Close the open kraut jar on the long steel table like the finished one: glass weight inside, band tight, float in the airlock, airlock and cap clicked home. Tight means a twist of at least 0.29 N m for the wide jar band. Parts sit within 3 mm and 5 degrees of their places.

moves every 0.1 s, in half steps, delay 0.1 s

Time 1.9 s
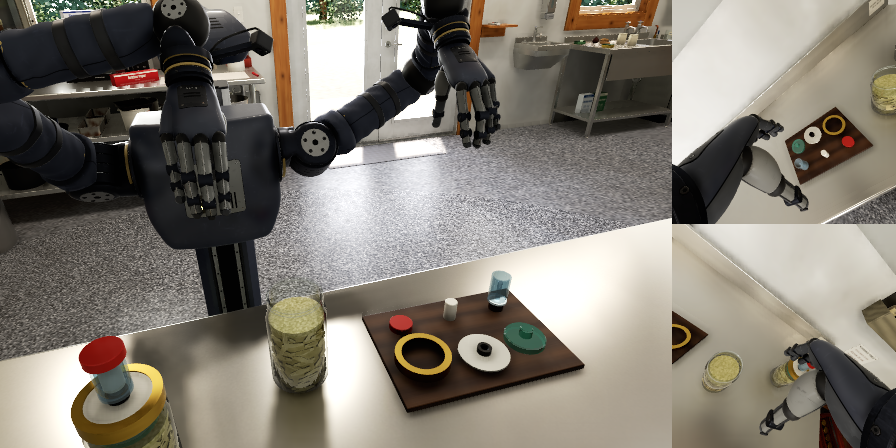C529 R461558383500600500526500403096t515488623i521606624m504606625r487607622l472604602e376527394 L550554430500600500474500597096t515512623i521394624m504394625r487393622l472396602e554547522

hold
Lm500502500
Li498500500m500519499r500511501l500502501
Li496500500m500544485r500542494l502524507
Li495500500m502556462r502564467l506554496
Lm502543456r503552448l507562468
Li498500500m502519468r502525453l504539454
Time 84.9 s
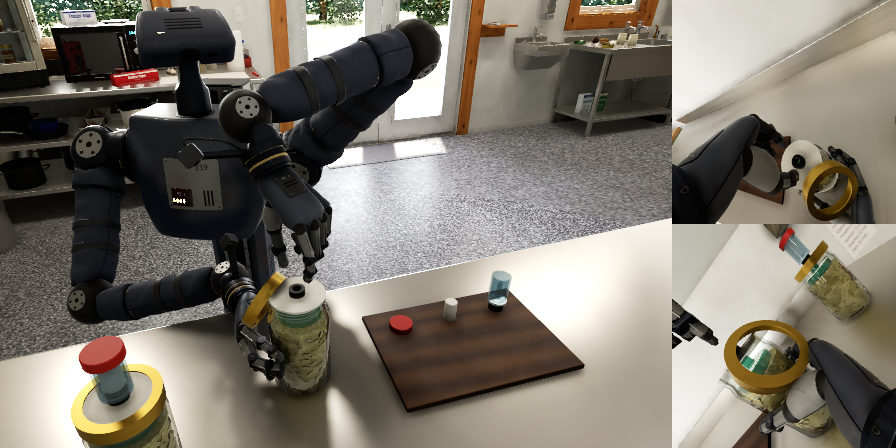C529 R483620380592500461461500408096t515488623i521606624m504606625r488607622l472603603e373642430 L485587378500600500429500571023t515480625i515427626m506456575r490460566l479461560e533523441

L500508500
L500518500
L500528500
L500534500t500497500i500502500
L500530500t500494500i500505500
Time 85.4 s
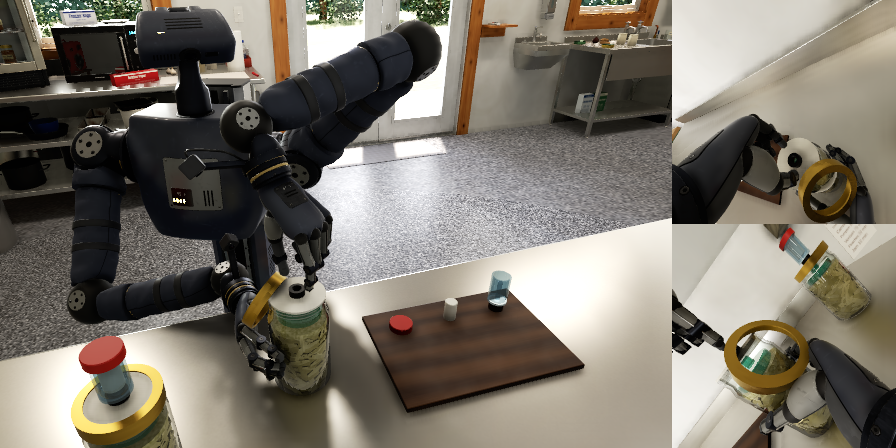C529 R483620380592500461461500408096t515488623i521606624m504606625r488607622l472603603e373642430 L485592378500600500429500571023t515480625i515427626m506456575r490460566l479461560e533524440

L500520500i500505500
L499510502t500495500i500506500
L499504502t500495500i500506500
Lt500495500i500506500
Lt500495500i500507500
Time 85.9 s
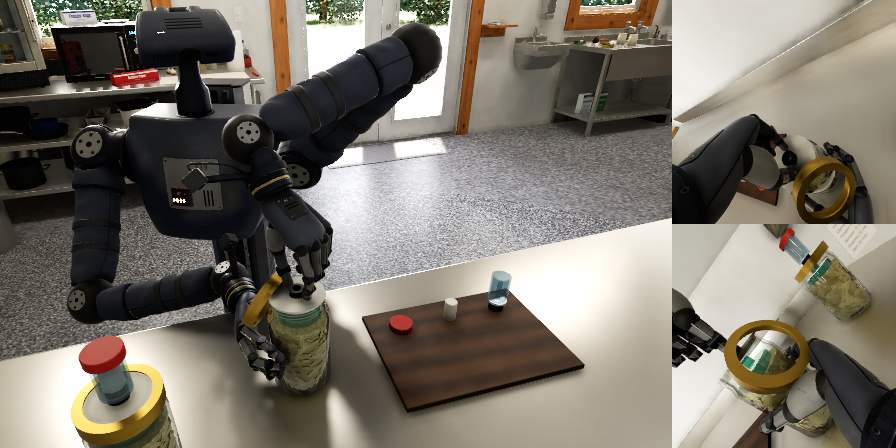C529 R483620380592500461461500408096t515488623i521606624m504606625r488607622l472603603e373642430 L485596378500600499429500571013t515472625i515433626m506456575r490460566l479461560e533525438

Lt500500499i500507500
Li501508499
Lt500493498i501508497m500500499
Lt501484497i502512496m500500497r500500497l500500497
Lt502478494i503516494
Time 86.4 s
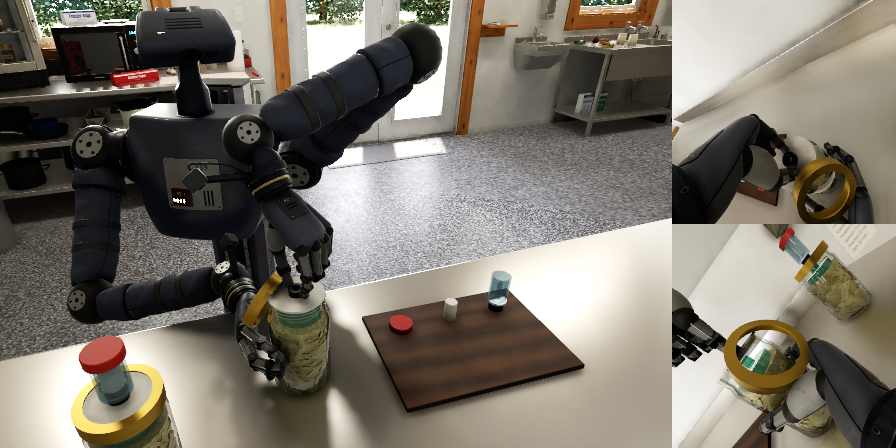C529 R483620380592500461461500408096t515488623i521606624m504606625r488607622l472603603e373642430 L485596378500600499429501571011t515473624i515438626m506456574r490460566l479461560e533525438

Lm500500497r500500497
Li503517494m500500497r500500497l501500498
Lm500500497l501500498
L500500500t502482495m500500497r500500497l500500498
Lm500500497r500500497l500500498
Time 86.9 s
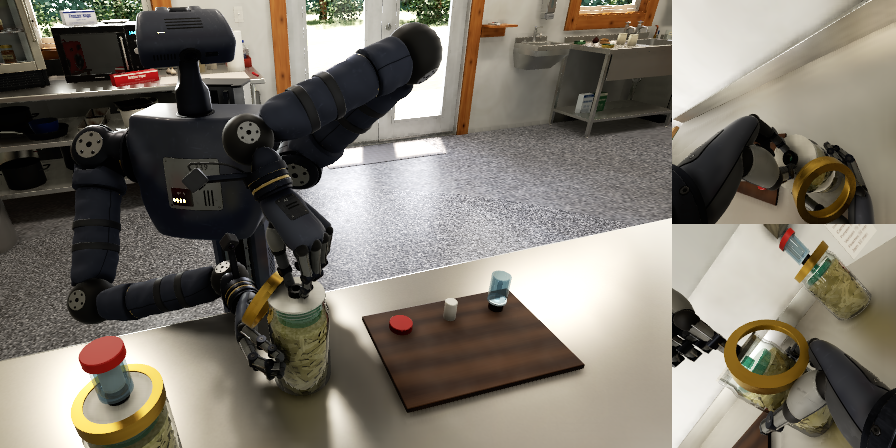C529 R483620380592500461461500408096t515488623i521606624m504606625r488607622l472603603e373642430 L485596379500600499429500570008t515470624i517438626m506456569r490460561l479460555e533525438

hold
Lt502481494m500500497r500499497l500499498
hold
Lt501490498i500509498m500500499r500500499l500500499
Lt500501500i500501500m500500502r500501501l500501501
Lt500502500i500499500m500500502
Lt500503500i501498500r500500501
Lt500503500i500497500
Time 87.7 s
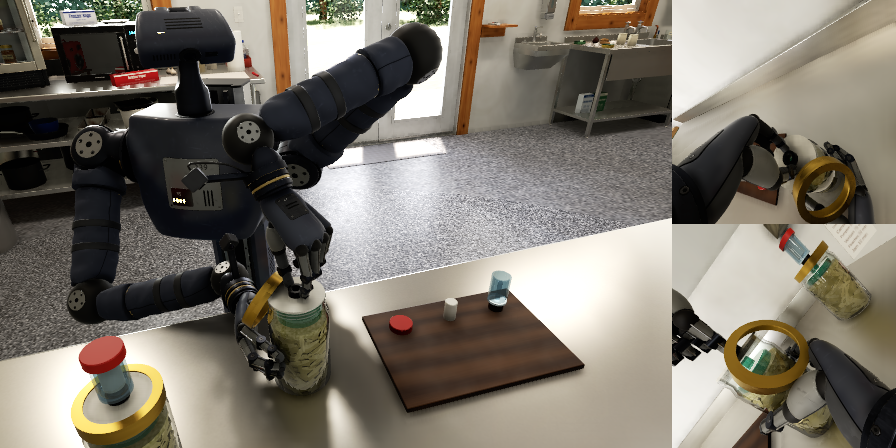C529 R483620380592500461461500408096t515488623i521606624m504606625r488607622l472603603e373642430 L485596379500600500429500571011t515472625i516436626m506456567r491460559l479460553e533525438

Lt500502500i500497500
Lt500501500
Li500498500
L501494498i500498500
L499482497
L496468501501504498500t500507500i499492500m500501503r500500502l500500502
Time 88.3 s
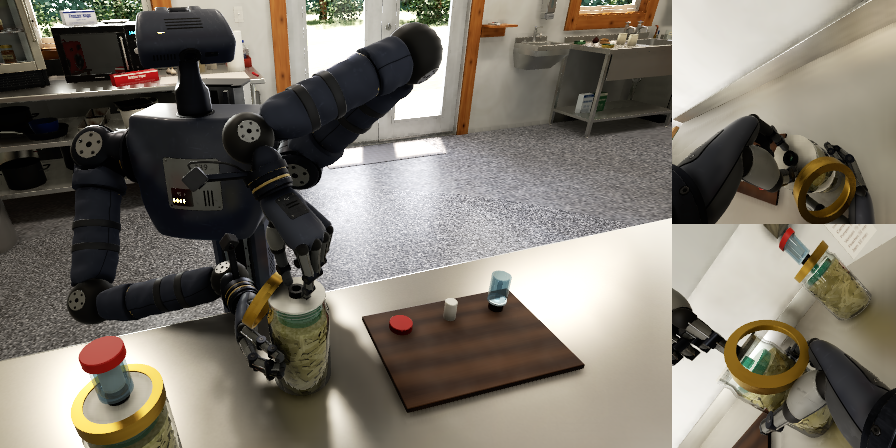C529 R483620379592500461461500408096t515488623i521606624m504606625r488607622l472603603e373642430 L485595378500600500429500571015t515475625i517433626m506456567r491460559l479461554e533525438

L493458502504512493500t500515500i499484500m500501505r500500504l500500504
L489458503506520489500t500522500i499478500m500501505r500501504e497496501
L482472505507526485500t500526499i499475499m500500504l501500504e500506487
L477484505509530484500t501525498i500476498r499500502l500500502e492502485
L475490506510532482500e484492491
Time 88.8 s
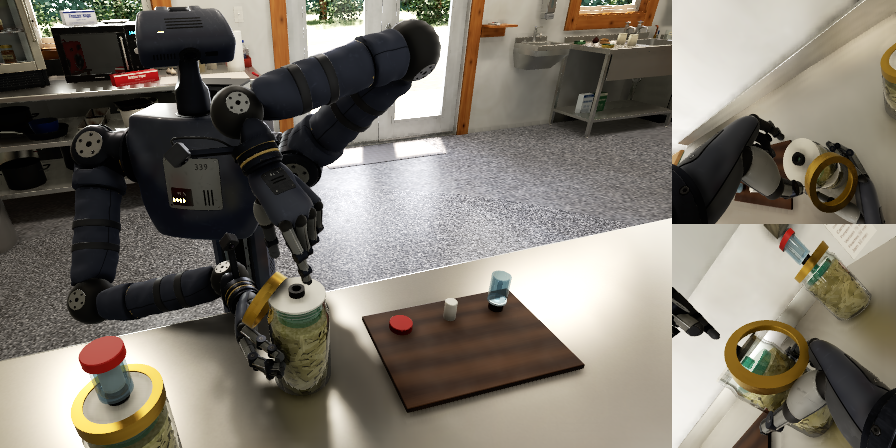C529 R483620380592500461461500408096t515488623i521606624m504606625r488607622l472603603e373642430 L482586379509599504442502581054t515500625i515406626m506457573r491461563l479461558e532523439

L472494508510532482500r500500502l500500501e484496484
L470498509509532484500r500500502e491506476
L472500510509530484500e488502477
L474502510509530484500r500499501
R500500500 L472504510509532484500e485500482
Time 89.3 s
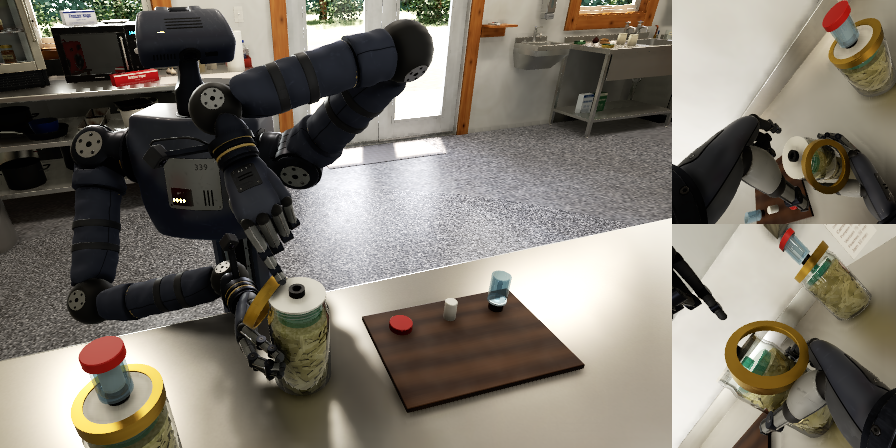C529 R483620379592500461461500408096t515488623i521606624m504606625r488607622l472603603e373642430 L475584382528596507469502595072t516513623i516394624m506457574r490460566l479461560e528523434

L472504510509532484500e488510473
L474506508509530484500e487506475
L475508506509532484500e482498484
L476510509509532484500e481496487
L476510509509532484500e486508479
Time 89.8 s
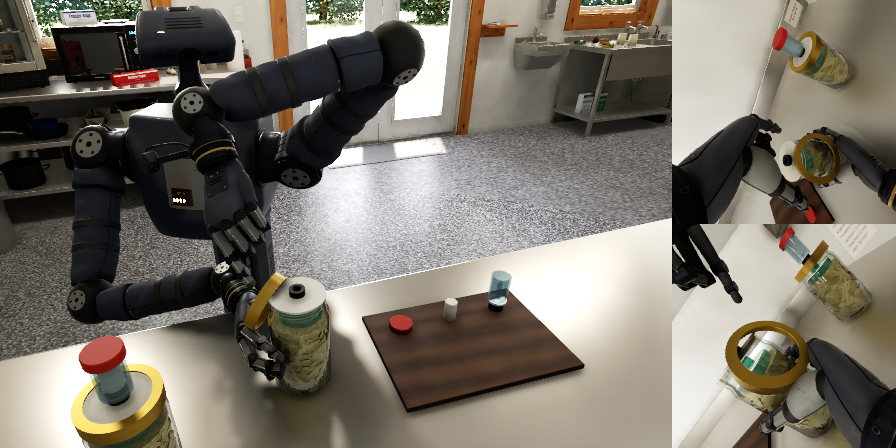C529 R483620379592500461461500408096t515488623i521606624m504606625r488607622l472603603e373641430 L469586384544589505499495600072t516513623i516394624m506457574r490460566l479461560e524523429

L478512510509530484500e491516470
L481514506510530482500e489512475
L483516507509532484500
L482516509509532484500
L485518508509532484500e489508482
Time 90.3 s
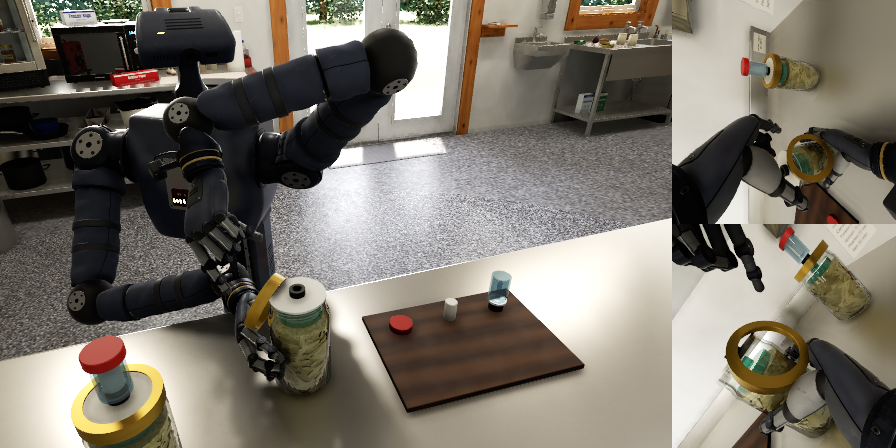C529 R483620379592500461461500408096t515488623i521606624m504606625r488607622l472603603e373642430 L464589386559581497528484595072t516513623i516394624m506457574r490460566l479461560e520525423

L487520506509530484500e495524469
L492522504509530484500e498524474
L497524501507530484500e499514485
L501522503506522489500
L506518502504510495500
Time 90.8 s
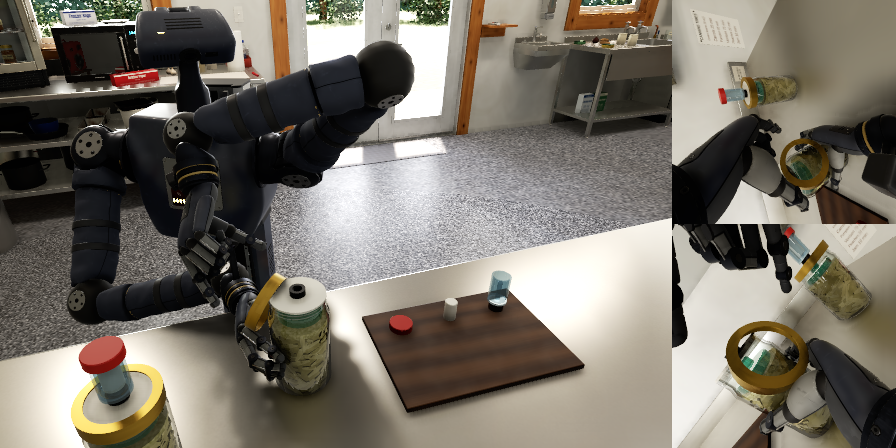C529 R483620379592500461461500408096t515488623i521606624m504606625r488607622l472603603e373642430 L462595387568572484549471582072t516513623i516394624m506457574r490460566l479461560e518529417

L508514501
L504506499500500500500
hold
hold
hold
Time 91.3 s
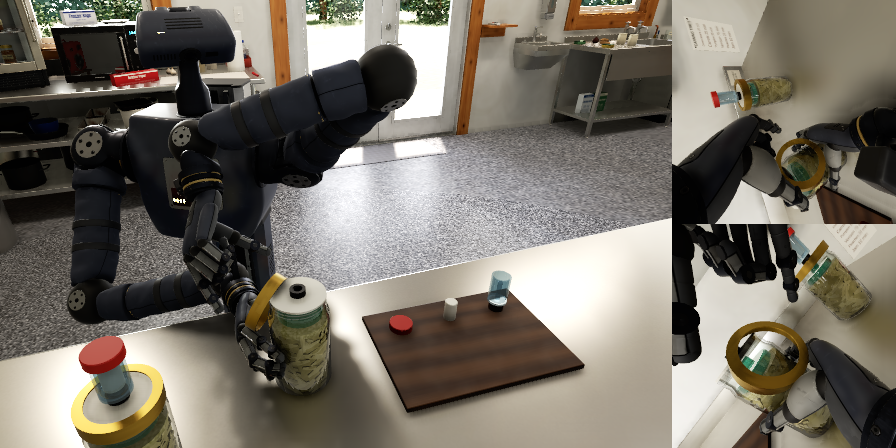C529 R483620379592500461461500408096t515488623i521606624m504606625r488607622l472603603e373642430 L463597387569571483551469580072t516513623i516394624m506457574r490460566l479461560e519530417

hold
hold
hold
hold
hold
L500500500
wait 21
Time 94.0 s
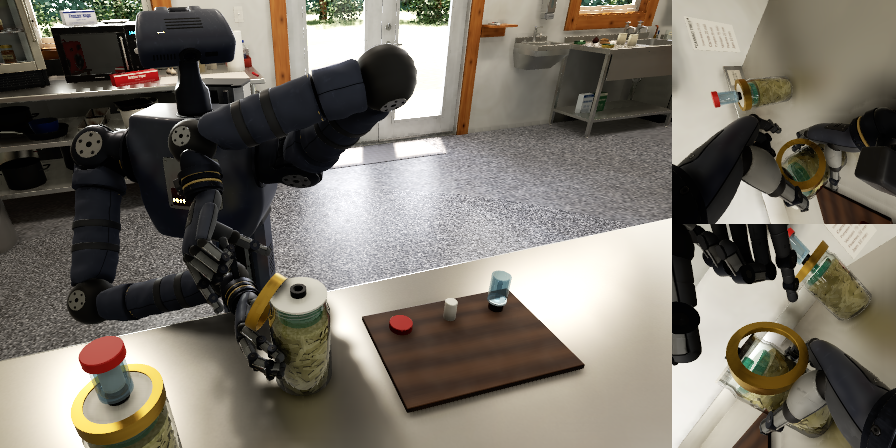C529 R483620379592500461461500408096t515488623i521606624m504606625r488607622l472603603e373642430 L463597387569571483551469580072t516513623i516394624m506457574r490460566l479461560e519530417

hold
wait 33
L505508497
L513518494499500497500
L520528490499498496500
L526532490499498496500
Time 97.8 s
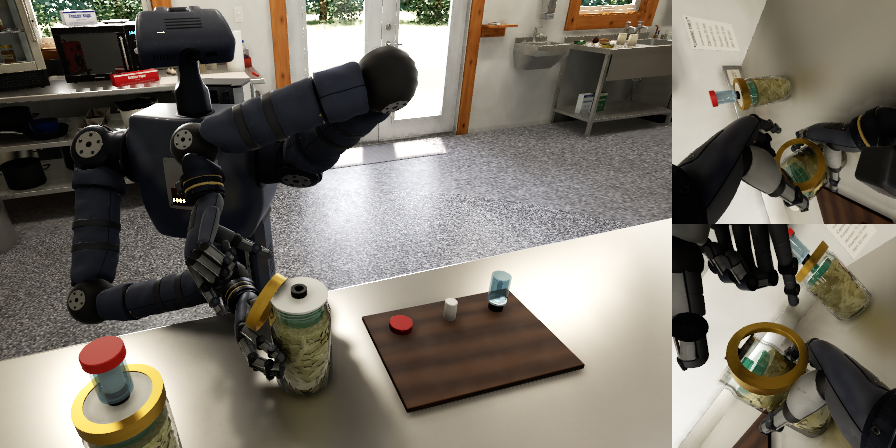C529 R483620380592500461461500408096t515488623i521606624m504606625r488607622l472603603e373642430 L464599386569570483551469580072t516513623i516394624m506457574r490460566l479461560e520531417

L528530492499498497500
L523524493499498497500t499496501i499510502e515520494
L516514495499498497500t499495502i499511502
L511508497
L504504499t500496501i500501500
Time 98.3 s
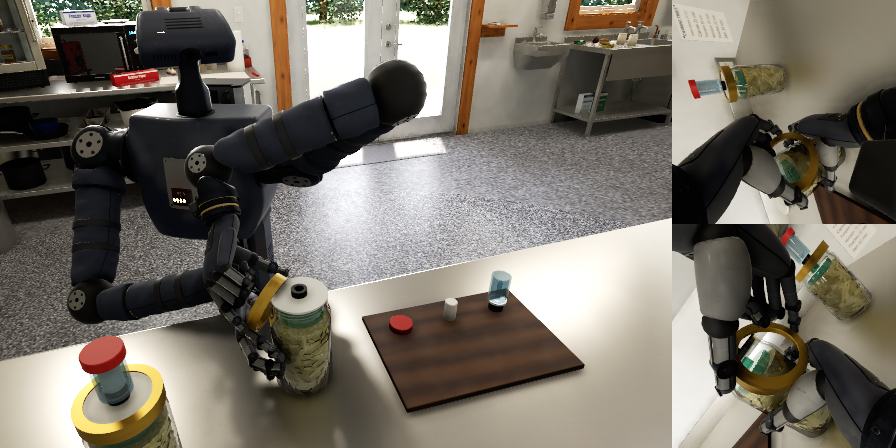C529 R483620379592500461461500408096t515488623i521606624m504606625r488607622l472603603e373642430 L471606384571568484548469582066t515510624i515402625m506457574r490460566l479461560e523535415

Lt500488503i500508502m500500499r500500499l500500499
Lt501481503i501516502m500500497r500500497l500500497
Lt500477503i501524502l501500497
Lm500500497r500500497
Lm500500497r500500497l501499498
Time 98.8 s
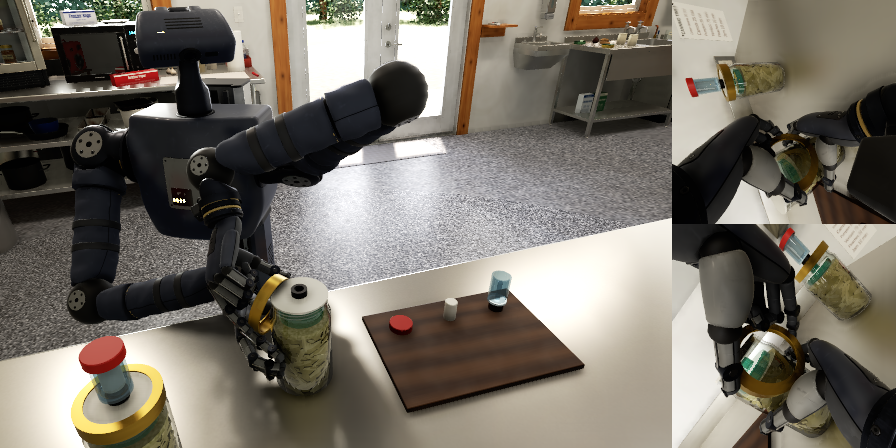C529 R483620379592500461461500408096t515488623i521606624m504606625r488607622l472603603e373642430 L471606383572568484548469582062t515507624i515403626m506457571r490460564l479461557e523536415

Lm500500497l501500498
Lm500500497r500500497l500500498
Lm500500497r500500497l500500498
hold
Li501522502m500500497r500499497l500499498
L497494501
L495488503
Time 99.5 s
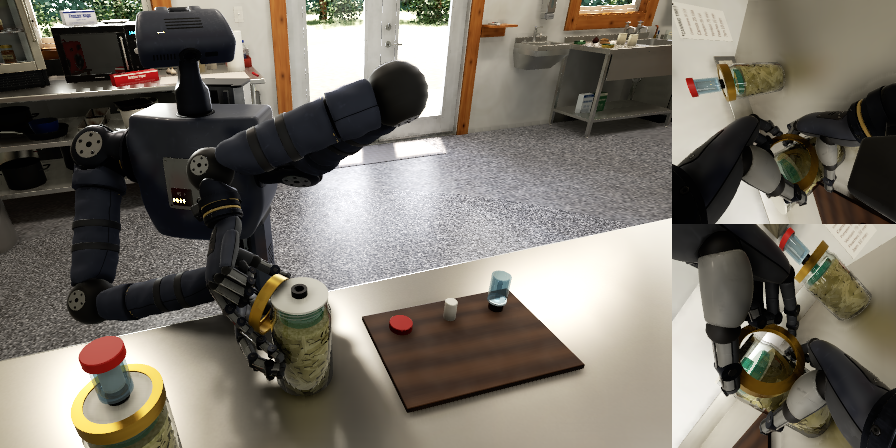C529 R483620379592500461461500408096t515488623i521606624m504606625r488607622l472603603e373642430 L471606383572568484548469582062t515507624i515403626m506456566r491460559l479460553e523536415

L494484504m500499498r499499499l500499498
L494482504
L495482503
L495486503r500499499
hold
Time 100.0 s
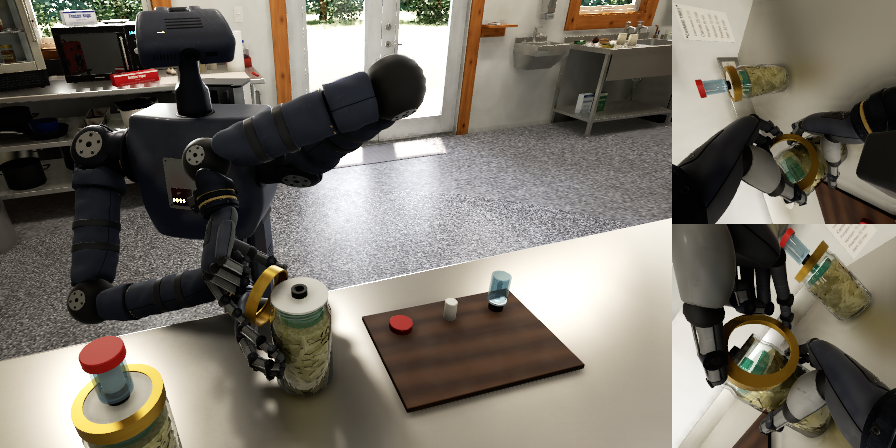C529 R483620379592500461461500408096t515488623i521606624m504606625r488607622l472603603e373642430 L470602384572568484548469582062t515507624i515403626m506455563r490458557l478459551e523533417

hold
hold
L500492500
L499480502
L501460503501498504500
L506442502503496511500e532500530
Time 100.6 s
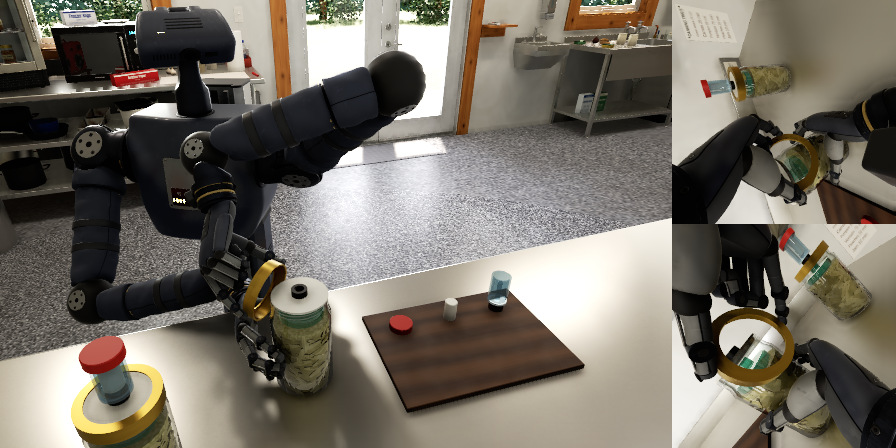C529 R483620379592500461461500408096t515488623i521606624m504606625r488607622l472603603e373642430 L470600384572568484548469582062t515507624i515403626m506455563r490458556l478459551e523532418

L519426500504492520500e554512541
L536418499506490527500
L552422500507490532500
L565434500507490532500
L575450497507488532500
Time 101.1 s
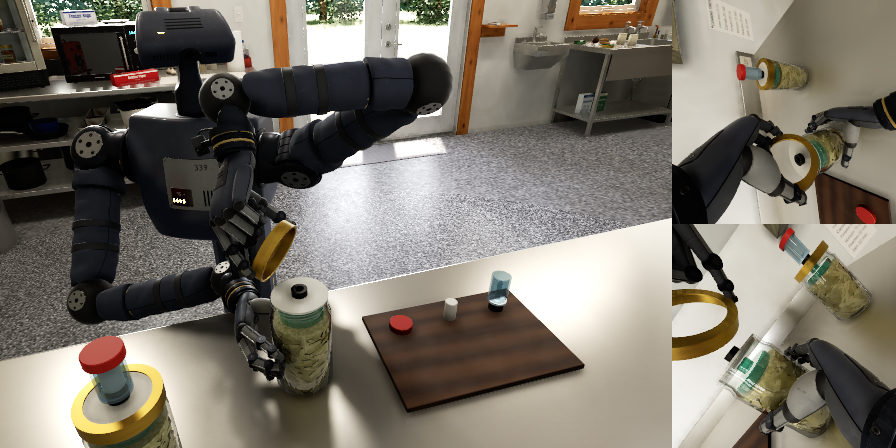C529 R483620379592500461461500408096t515488623i521606624m504606625r488607622l472603603e373642430 L476581385557582492548475584062t515507624i515403626m506455563r490458556l478459551e538536430

L581464497508488534500
L583480496508488534500e559582545
L583494496506488533500
L582508495507488532500
L579516496508488532500
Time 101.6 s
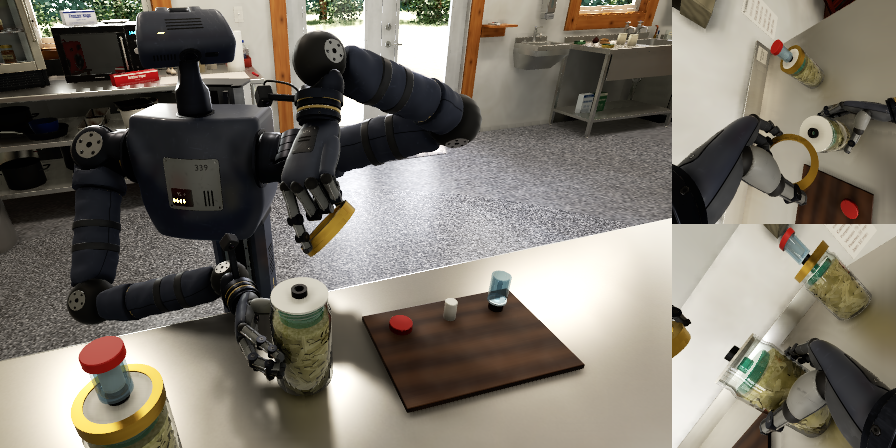C529 R483620379592500461461500408096t515488623i521606624m504606625r488607622l472603603e373642430 L497573384527596503545485588062t515507624i515403626m506455563r490458556l478459551e556556444

L575526497508488534500
L573534496506488533500
L568542497506488533500
L564550496508488534500
L560560496508488532500
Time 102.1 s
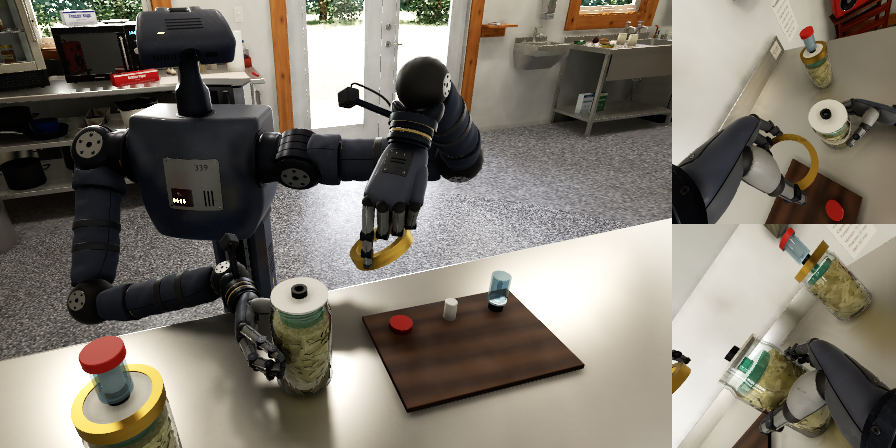C529 R483620379592500461461500408096t515488623i521606624m504606625r488607622l472603603e373642430 L517581383494599511539493592062t515507624i515403626m506455563r490458556l478459551e562578455

L556566497507488532500e501564542
L551576498507488532500
L547582498507490532500
L540588498505490529500
L532590498504490527500
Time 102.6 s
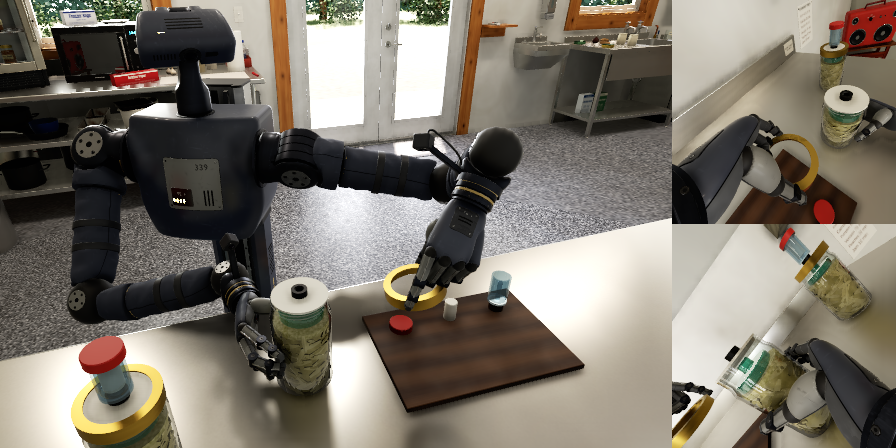C529 R483620380592500461461500408096t515488623i521606624m504606625r488607622l472603603e373642430 L531600383462591515530497595062t515507624i515403626m506455563r490458556l478459551e562596466

L521590499503494516500t502479503r500499500e492532531
L513586498502498507500
L506578500
L502568501
L502556501
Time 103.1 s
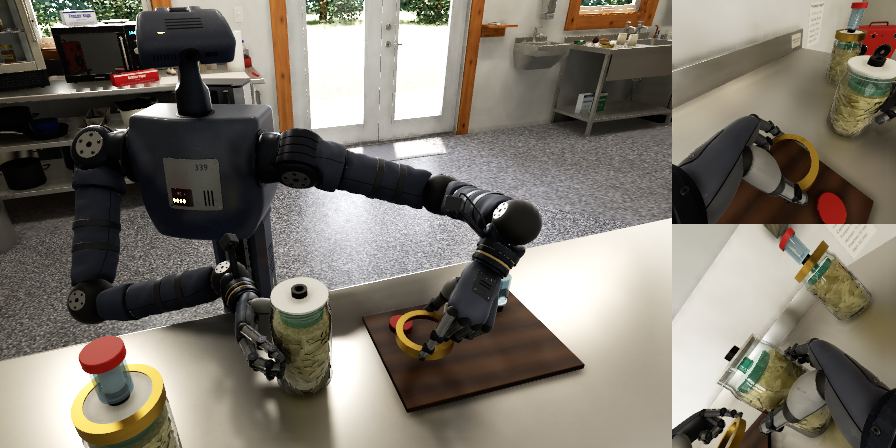C529 R483620379592500461461500408096t515488623i521606624m504606625r488607622l472603603e373642430 L536624382449584516526498596062t516507624i515403626m506455563r490457556l478459551e560605473

L500542500
L500528500
L500516500t500478503
L500506500
hold
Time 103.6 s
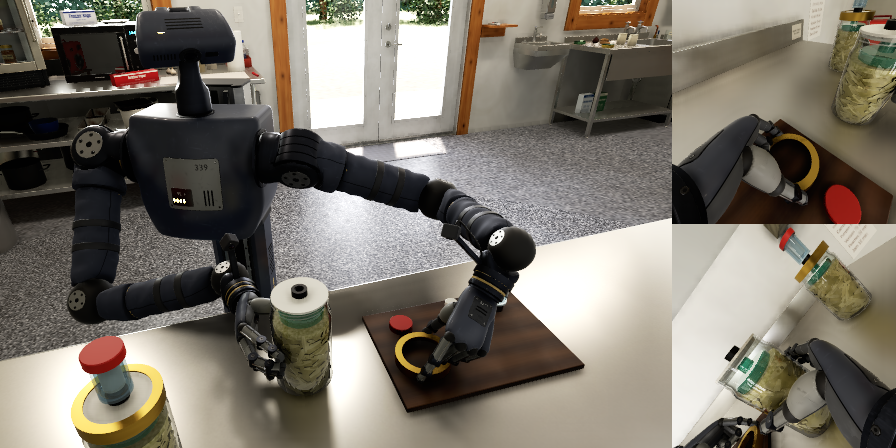C529 R483620380592500461461500408096t515488623i521606624m504606625r488607622l472603603e373642430 L537634382449585515526498596062t516507624i515404626m506455563r490457556l478459551e559608474

hold
Lt499484503i500516502
Lt500495501i500505501
Lt500501500i500499500
Lt501502500i500498500
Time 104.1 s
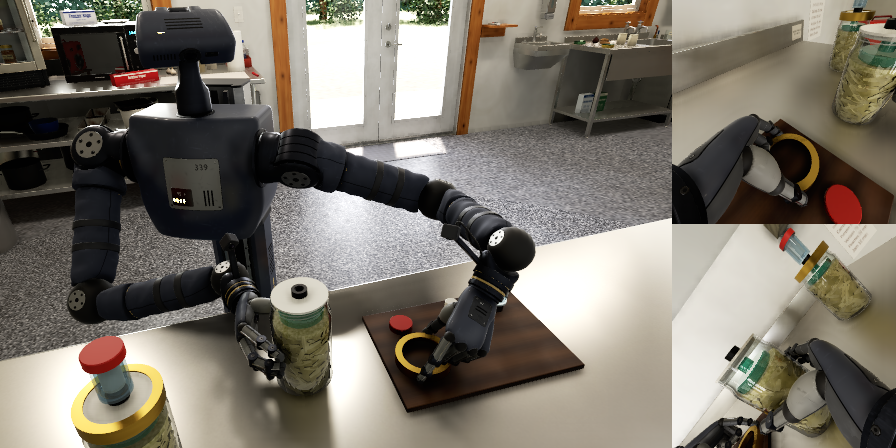C529 R483620380592500461461500408096t515488623i521606624m504606625r488607622l472603603e373642430 L537635382449585515526499597064t515508624i515403626m506455563r490457556l478459551e559608475

Lt500502500i500497500
Lt500502499i500497499
Lt500502499i500495498m500501505r500502503l500500503
Li500495498m500502507r500503504l500501503
Li500493498m500502508r500502506l501502506
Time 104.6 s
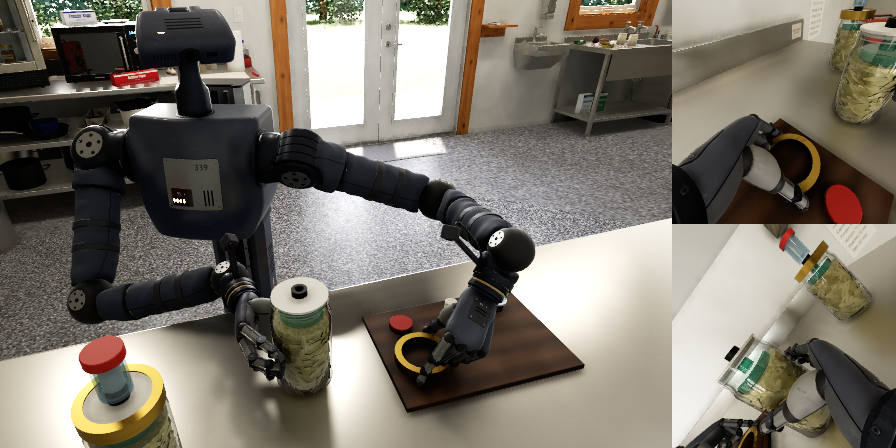C529 R483620379592500461461500408096t515488623i521606624m504606625r488607622l472603603e373642430 L536635382449585516526498597069t516512623i515400626m506456565r490458558l478459552e559608475

Lt499500500i500494498m500500506l500501503
Lm500499505l501502503
Lr500500502l500501503
Lr500500502
Lr500500502
Lr500500502l500500501
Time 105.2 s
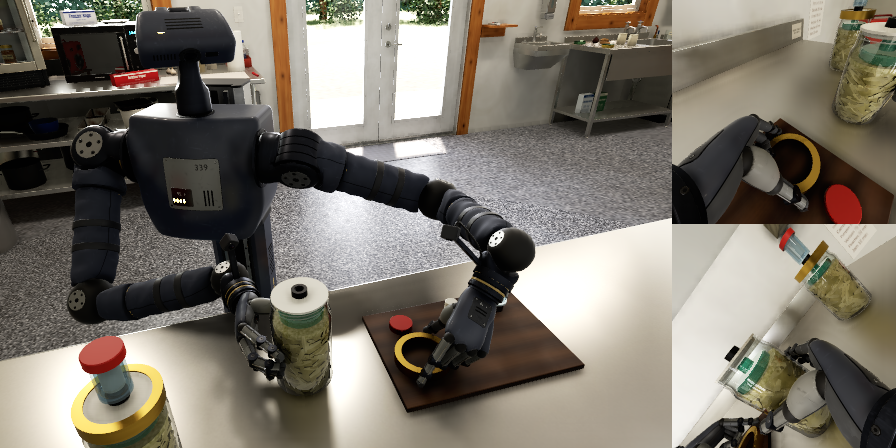C529 R483620379592500461461500408096t515488623i521606624m504606625r488607622l472603603e373642430 L536635382449585516526498597071t515512623i515396624m506456574r490460564l478461558e559608474

hold
hold
Lr500500501
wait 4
L500498500
L498488499
L498474499499500496500t500492502i500504501
L497448501497498489500t500484502i500512501e506482500
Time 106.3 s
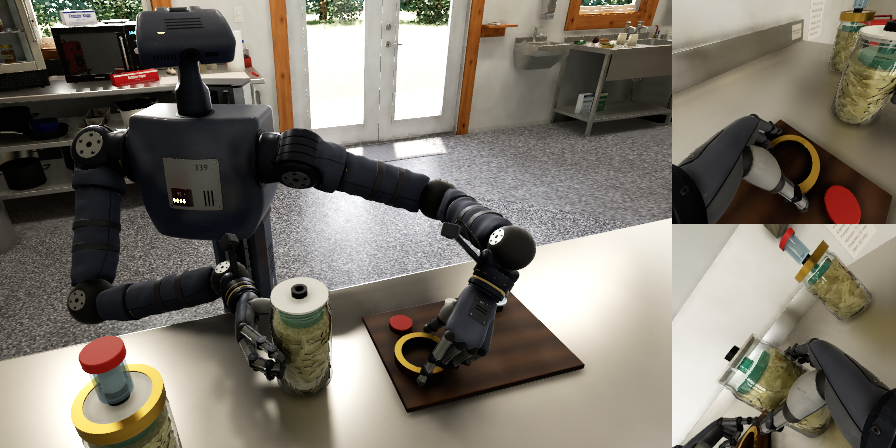C529 R483620379592500461461500408096t515488623i521606624m504606625r488607622l472603603e373642430 L536633382449585516526498597071t515512623i515396624m506456574r490460566l478461559e559608474

L491428501497498484500i500512501e508476496
L472418497496496480500i500508499e508474488
L450416492495494477500i500509499e509468478
L434422491495494475500i499511500
L426430488497494478500t500500498i500513500
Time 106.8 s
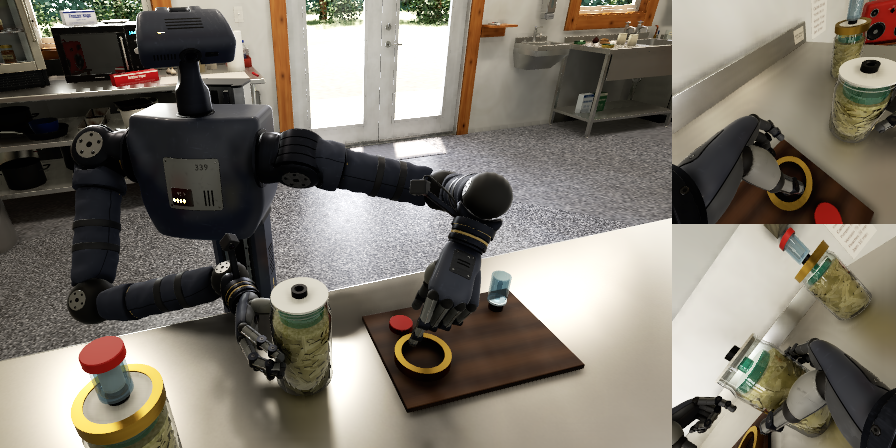C529 R483620380592500461461500408096t515488623i521606624m504606625r488607622l472603603e373642430 L529613381465593510522497598045t515495626i515413625m506456574r490460566l478461559e561601472

L420436489496492480500t500494499i500512500
L417440490496492480500t500491500i500505500
L414442493496492480500t500490500i500504500
L411446494495492482500t500490500
L411452496495494482500t500500499i500504500
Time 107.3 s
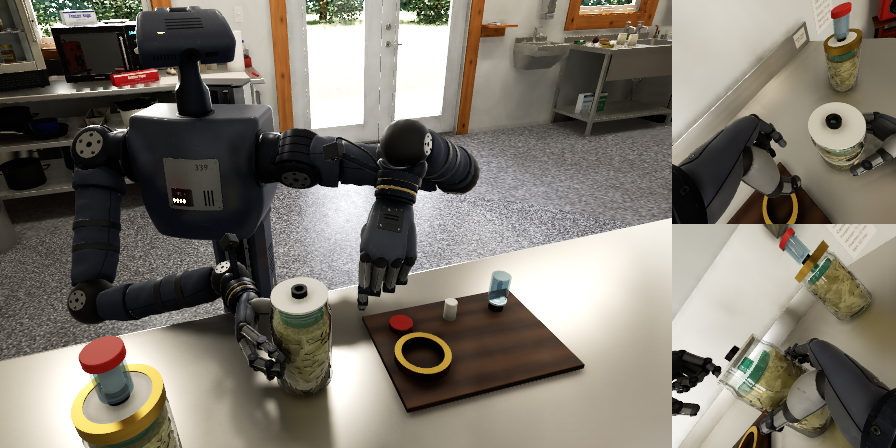C529 R483620379592500461461500408096t515488623i521606624m504606625r488607622l472603603e373642430 L507597378485599505514497599030t515487625i515425625m506456574r490460566l478461559e563585459

L415460497495494482500t501494499i501510498m500500498r500500498l501499499
L427470499496494486500t500496500i499500500m500500501r499500500l501500500
L441478502497496489500t500492499i500505499m500500499r500500499e476438457
L460488502498498493500t500498500i500495501m500500501r500500501l500500501
L477494501499500497500i500497500
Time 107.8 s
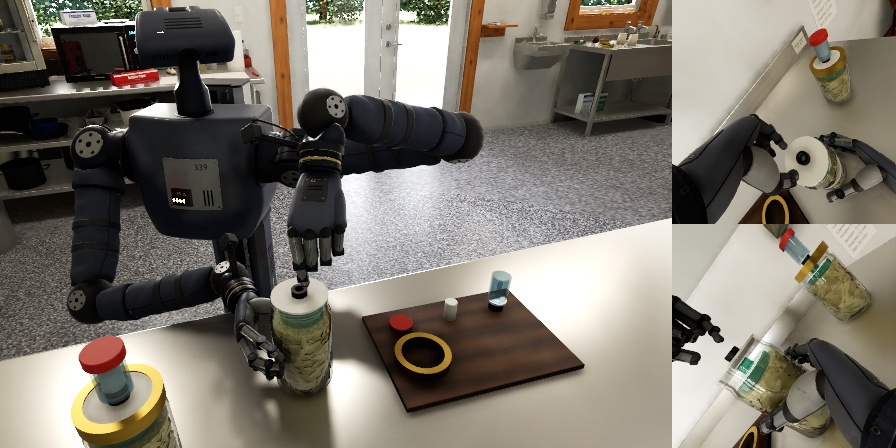C529 R483620379592500461461500408096t515488623i521606624m504606625r488607622l472603603e373642430 L488588378499600501509499600020t515479624i515431625m506457573r490460565l479461559e558562445

L489498501498500499500
hold
hold
hold
L500510500
L499522502
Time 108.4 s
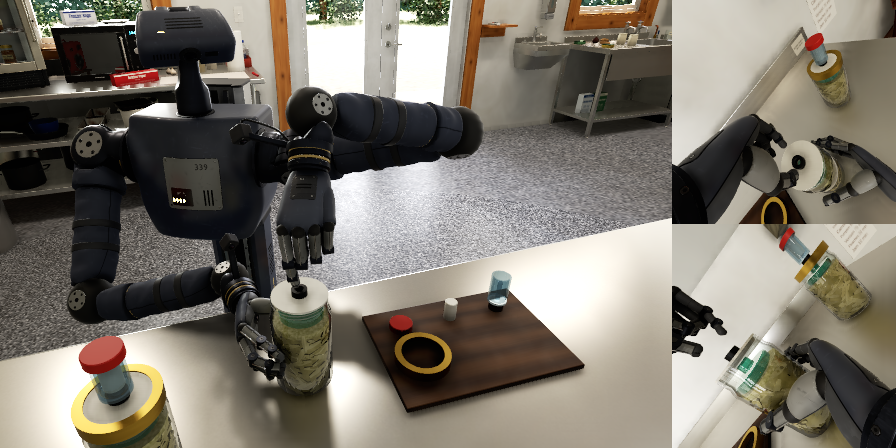C529 R483620379592500461461500408096t515488623i521606624m504606625r488607622l472603603e373642430 L486587378500600500509500600022t515479624i515427625m506457574r490460566l479461560e556559442

L499532502
L500536500t500497500i500503500
L500528500t500496500i500504500
L500516500
L500506500t500497500i500504500
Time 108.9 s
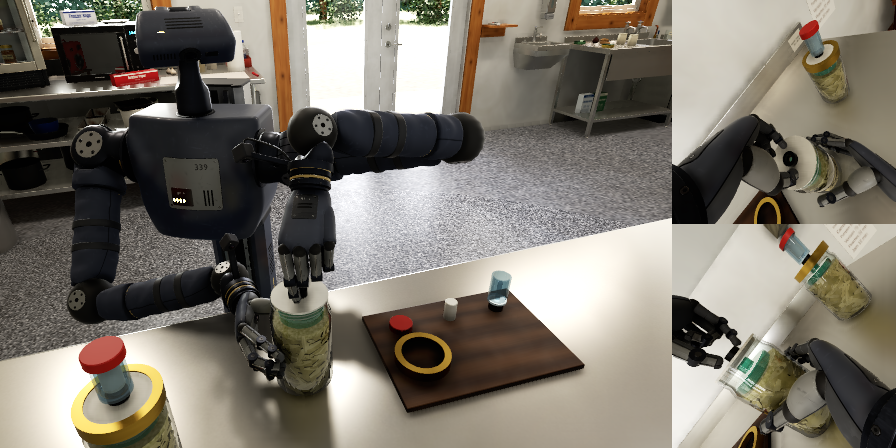C529 R483620379592500461461500408096t515488623i521606624m504606625r488607622l472603603e373642430 L486595378500600500509500600019t515477624i515429625m506457574r490460566l479461560e557562443

Lt500497500i500504500
hold
Lt500497500i500504500
Lt500497500i500504500
Lt500497500i500504500
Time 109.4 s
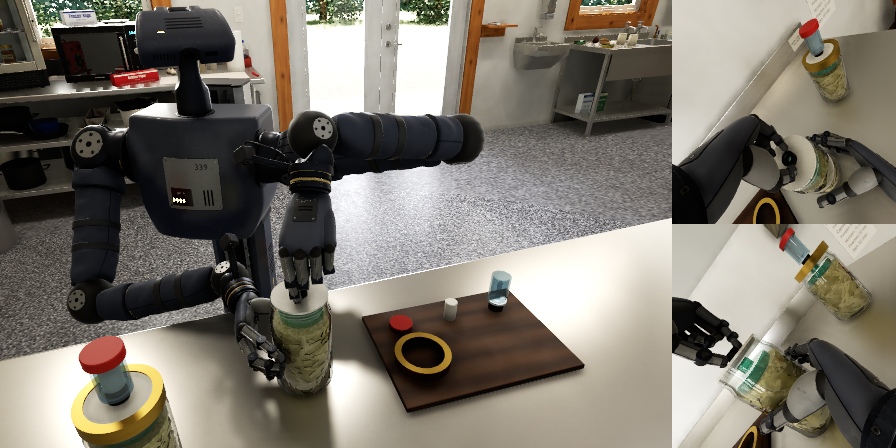C529 R483620379592500461461500408096t515488623i521606624m504606625r488607622l472603603e373642430 L486596378500600499509501600013t515473624i515432625m506457574r490460566l479461560e557563443

Lt499501500i500505500
Li500505500
Li501506500
L500504500503500499500i501506500
L499504502i501507499
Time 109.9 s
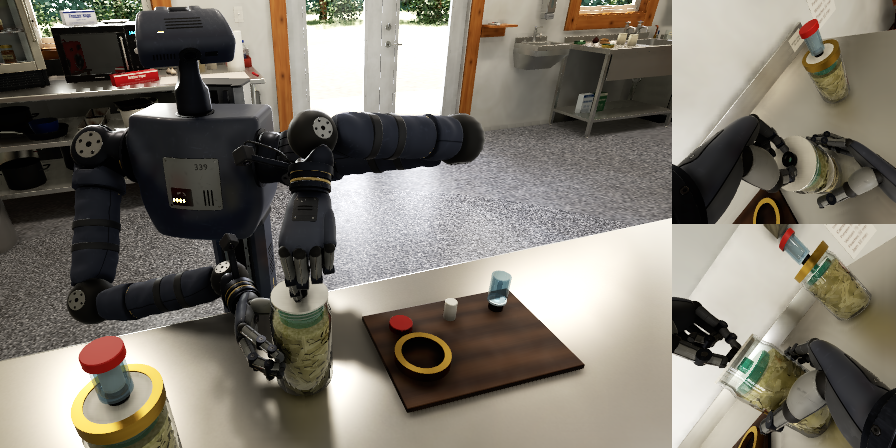C529 R483620379592500461461500408096t515488623i521606624m504606625r488607622l472603603e373642430 L486596378500600499509501600012t515474624i515437626m506457574r490460566l479461560e557563443

Lt501495499
Lt501488498i501511496m500500498r500500497l500500498
Lt502482495i503517493m500500497l501500497
Li503518493m500500497r500500497
Lt501483495i503519493m500500497r500500497l501499497
Lm500500497r500500497
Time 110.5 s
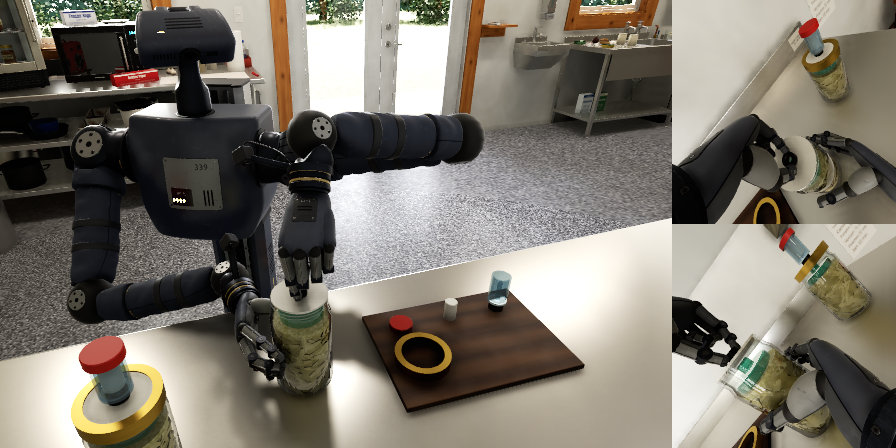C529 R483620379592500461461500408096t515488623i521606624m504606625r488607622l472603603e373642430 L486596378500600500509500600009t515472624i516439625m506456571r490460563l479461557e557562443

Lm500500497l500500498
Lm500500497r500500497l500500498
hold
Lm500500497r500499497l500499498
L499502502
L499490502
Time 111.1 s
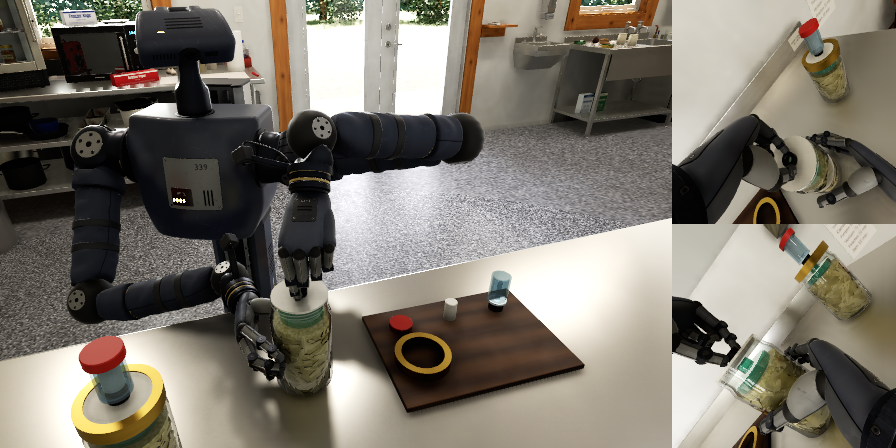C529 R483620379592500461461500408096t515488623i521606624m504606625r488607622l472603603e373642430 L486596378500600500509500600009t515472624i515439625m507456566r490459558l479460553e557562443

L506476502m500500497r499499498l500499498
L530462504
L558460508
L584476508i503518494m500499499r500498499
L600498509
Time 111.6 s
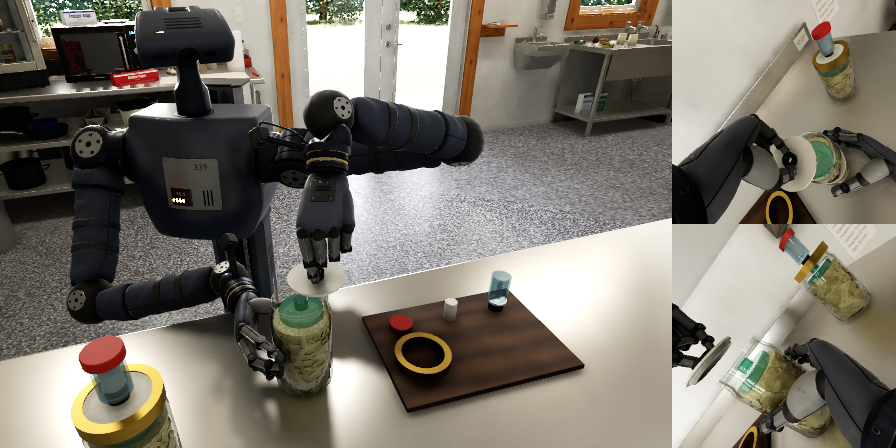C529 R483620380592500461461500408096t515488623i521606624m504606625r488607622l472603603e373642430 L495588379500600500509500600009t515472624i515439625m507456563r490458556l478459551e559565447

L606516509
L602526510
L598536509
L596544508e499572548
L592552509e496564551
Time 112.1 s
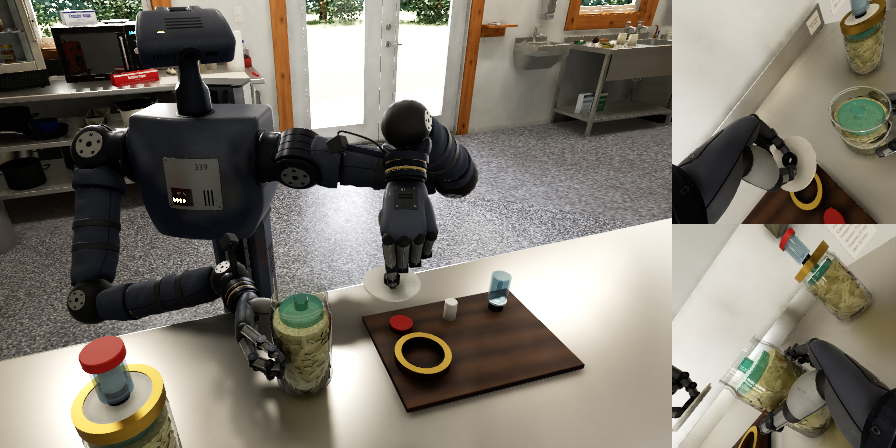C529 R483620379592500461461500408096t515488623i521606624m504606625r488607622l472603603e373641430 L523595381500600500509500600009t515472624i515439626m507455562r490457556l478459551e563588460

L587558510
L584562508
L582568508
L580570507
L574566505
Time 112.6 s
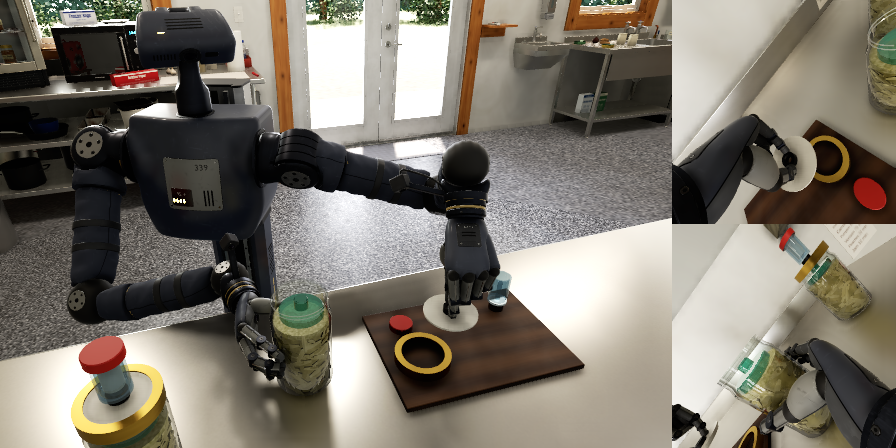C529 R483620379592500461461500408096t515488623i521606624m504606625r488607622l472603603e373642430 L547612383500600500509500600009t515472624i515439626m507455562r490457556l478459551e560604473

L563556506e489522526
L551544506e494512519
L537528504
L523516501
L510506501
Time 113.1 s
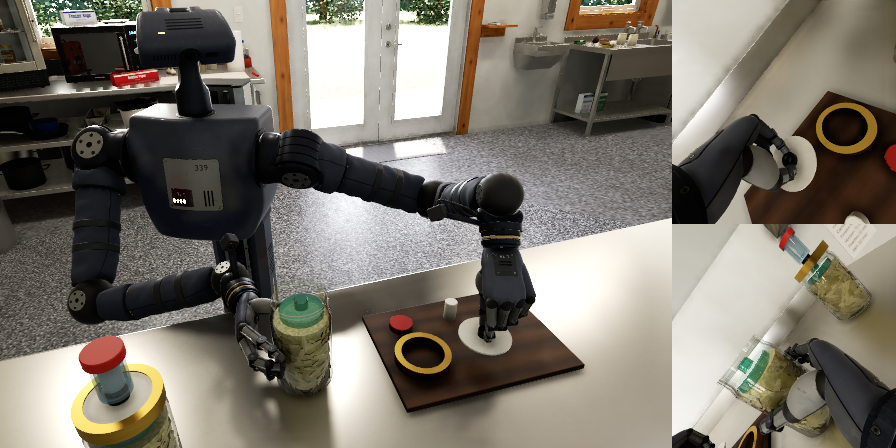C529 R483620380592500461461500408096t515488623i521606624m504606625r488607622l472603603e373642430 L562624384500600500509500600009t515472624i515439626m507455562r490457556l478459551e558610479

L502502501
hold
hold
L498512499
L498524499
L500532500
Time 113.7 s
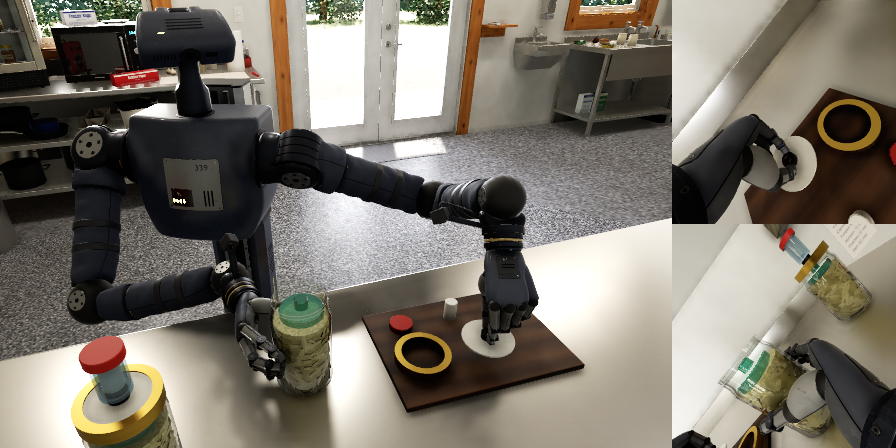C529 R483620379592500461461500408096t515488623i521606624m504606625r488607622l472603603e373642430 L562626384500600500509500600009t515472624i515439626m507455562r490457556l478459551e557611479

L500534500
L499528502
L497516501t502483495
L498506499
hold
